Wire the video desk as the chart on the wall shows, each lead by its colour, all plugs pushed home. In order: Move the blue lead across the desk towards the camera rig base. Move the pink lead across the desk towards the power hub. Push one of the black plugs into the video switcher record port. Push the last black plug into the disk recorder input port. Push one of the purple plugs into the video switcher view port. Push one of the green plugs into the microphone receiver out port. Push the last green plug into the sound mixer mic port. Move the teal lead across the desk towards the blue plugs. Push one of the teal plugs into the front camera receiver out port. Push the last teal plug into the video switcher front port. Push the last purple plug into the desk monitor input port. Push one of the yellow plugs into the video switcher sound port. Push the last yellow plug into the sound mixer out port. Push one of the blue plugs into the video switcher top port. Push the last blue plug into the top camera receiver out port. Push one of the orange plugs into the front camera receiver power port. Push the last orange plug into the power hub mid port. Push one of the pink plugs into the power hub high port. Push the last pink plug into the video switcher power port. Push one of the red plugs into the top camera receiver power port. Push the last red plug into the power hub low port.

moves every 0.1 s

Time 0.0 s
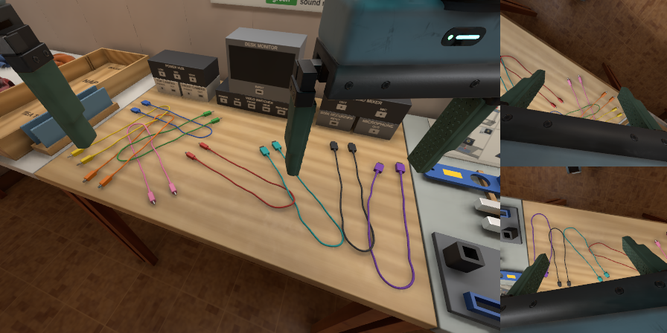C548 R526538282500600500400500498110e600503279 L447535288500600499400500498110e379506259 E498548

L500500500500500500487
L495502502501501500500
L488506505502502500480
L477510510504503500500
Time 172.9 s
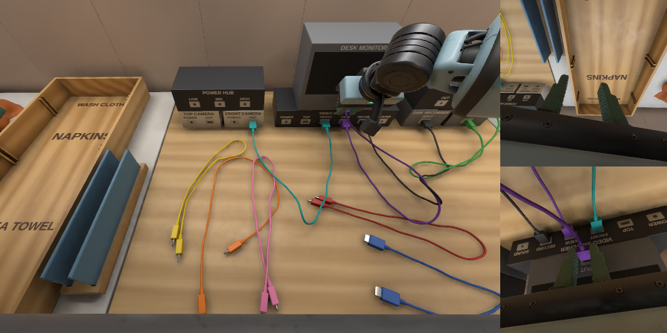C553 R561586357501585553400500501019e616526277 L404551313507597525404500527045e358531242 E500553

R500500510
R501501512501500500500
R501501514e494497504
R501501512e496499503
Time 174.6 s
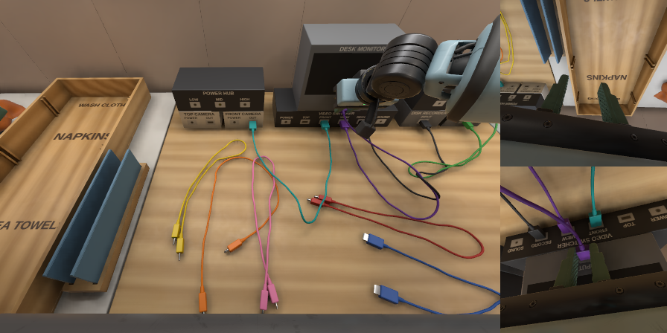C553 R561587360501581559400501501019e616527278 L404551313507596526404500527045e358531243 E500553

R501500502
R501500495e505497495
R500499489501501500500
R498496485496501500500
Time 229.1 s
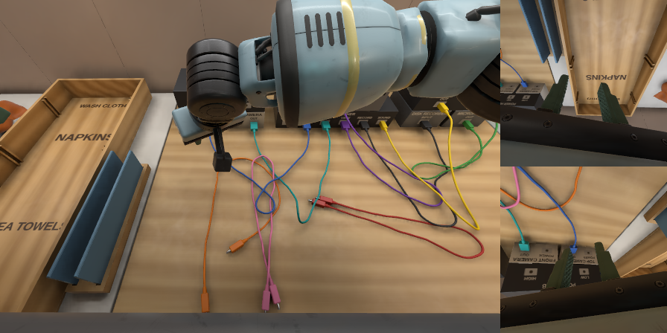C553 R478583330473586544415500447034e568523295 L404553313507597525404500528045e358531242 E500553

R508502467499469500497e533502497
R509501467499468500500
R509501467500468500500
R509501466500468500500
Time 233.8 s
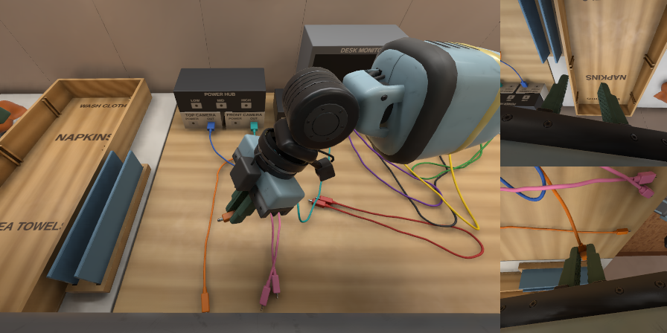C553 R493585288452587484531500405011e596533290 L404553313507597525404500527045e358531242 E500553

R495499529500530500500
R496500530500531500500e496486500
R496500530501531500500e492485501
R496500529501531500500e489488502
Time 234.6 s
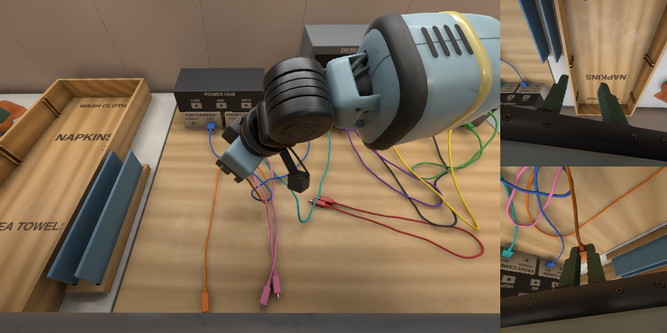C553 R490584313459586529443500418011e588523292 L404553313507597525404500527045e358531242 E500553

R499500528500531499500e477495505
R499500528500531500500
R499500527501531500500
R499499527501531500500
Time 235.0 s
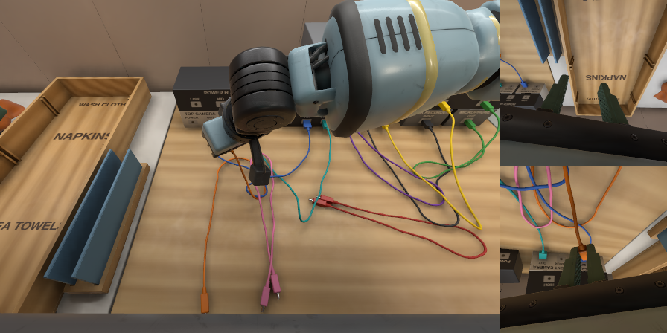C553 R490583326477587544412500453011e578521294 L404552313507597525404500527045e358531242 E500553

R499501527500530500500
R499505527500528500500e470500503
R500513528500523500500
R500521529501517500500
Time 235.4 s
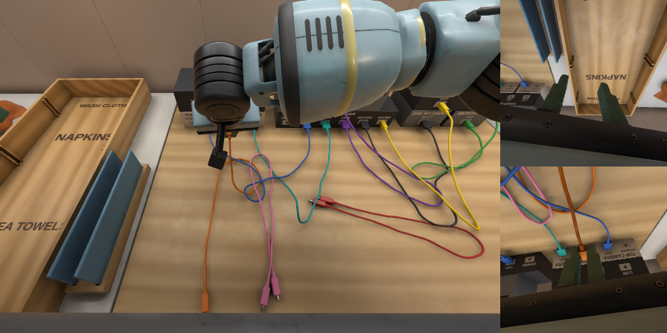C553 R490587338497587550400500493011e565524296 L404553313507596525404500527045e358531242 E500553

R500527526500509500500
R500527523
R500524518
R500518514
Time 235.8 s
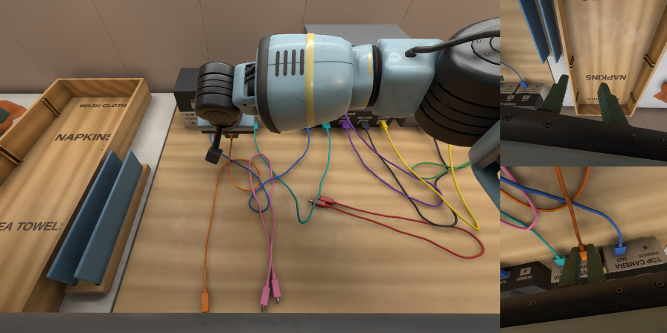C553 R490598348501587549400500502011e560532297 L404553313507597525404500527045e358531242 E500553

R500510508
hold
hold
hold
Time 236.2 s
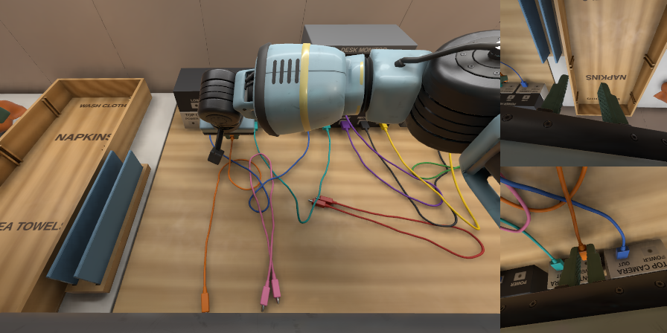C553 R490601350501587550400500501011e559534297 L404553313507597525404500528045e358531242 E500553

R502503508501500500500
R503506515502500500500e497502500
R503506517
R502502515501500500500
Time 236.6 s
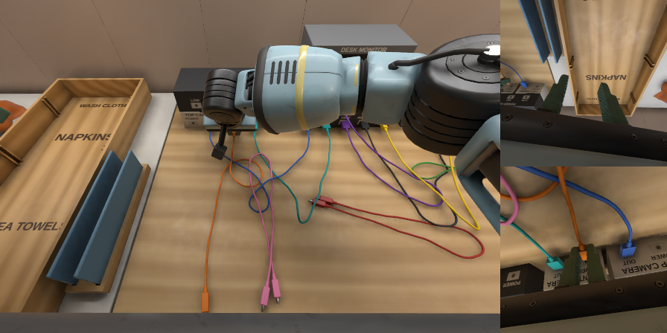C553 R491602356501586551400500501011e558535297 L404553313507597525404500527045e358531242 E500553

R501501513
R500500512
R500499512
R500499513
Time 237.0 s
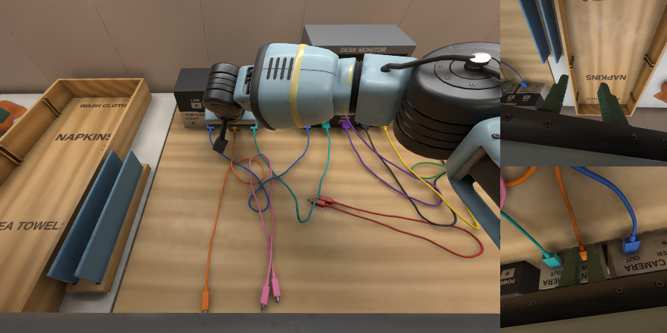C553 R491603360501587550400501501011e556537298 L404552313507596525404500527045e358532243 E500553

R500500512
hold
hold
hold
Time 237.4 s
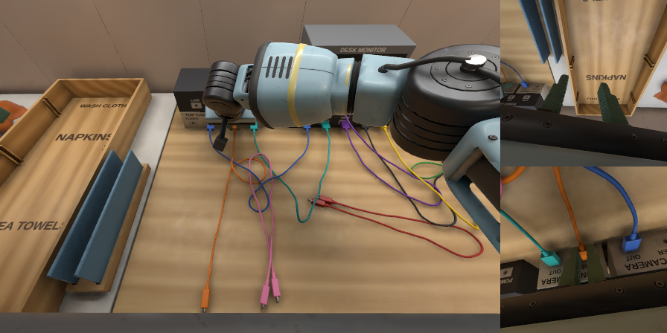C553 R491603361501587550400501501011e556538297 L404552313507596525404500527045e358532243 E500553

hold
hold
hold
hold
R500500505
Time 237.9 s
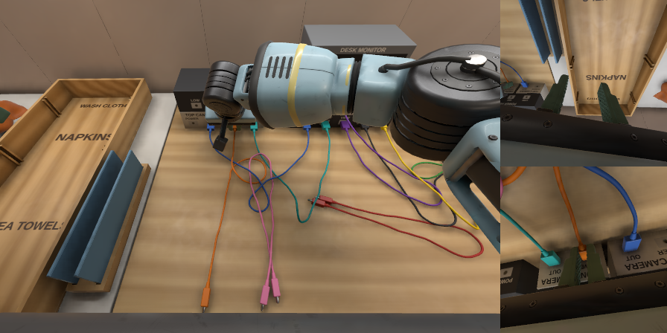C553 R491603361501587550400501501011e556538297 L404552313507596525404500527045e358532243 E500553

R500500503
R500500501
R500499500
hold
R499499500
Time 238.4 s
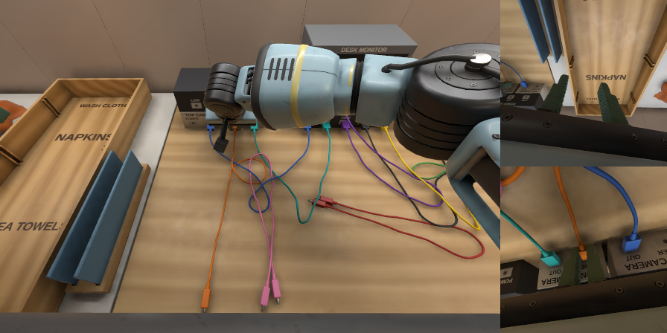C553 R492603360501586551400500501011e557537297 L404553313507597525404500527045e358531242 E500553

hold
hold
R500499499501500500518 L505502497500505500496
R500498498 L511504494501511500493
R500492494 L518507489502518499500
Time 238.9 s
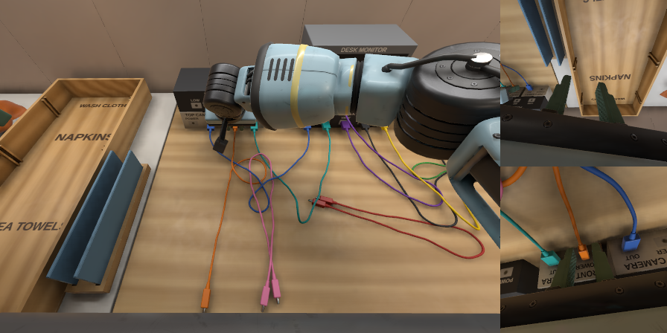C553 R491602360501586552400500501029e557537297 L407554312509596525406500535038e358532242 E500553

R500484489 L523509486502524499497
R501472481e510479499 L527510484502528499500
R504465475499500500500e514472498 L529511482502530498497
R513462472498499500500e523470496 L530511481501530498500
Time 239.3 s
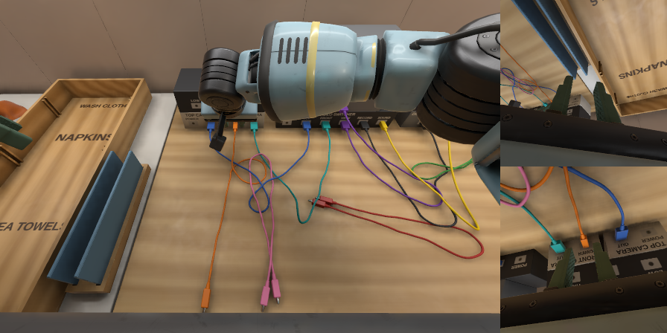C553 R492591352501585552400500501029e561529296 L418558305521595522428500569032e357534239 E500553

R525465472498498500500 L529511480501530498497
R539471476497497500500 L530510481501530498500
R550479479495497500500 L530511481501530497500e502499504
R556483481495497499500 L529511481501530497500
